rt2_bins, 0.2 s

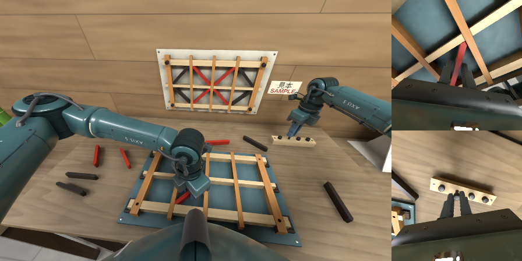R 546 -426 61, 1 0 -100, 40 -92 0, 15. L 305 15 28, 0 0 -100, -78 -63 0, 23. Base. Head 0 40. Camera 115 0 441, 77 0 -64, 0 -100 0

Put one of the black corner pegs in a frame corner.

0 116 154 142 128 129 115 254 128 128 132 128 128 128 197 128 128 128 128 128
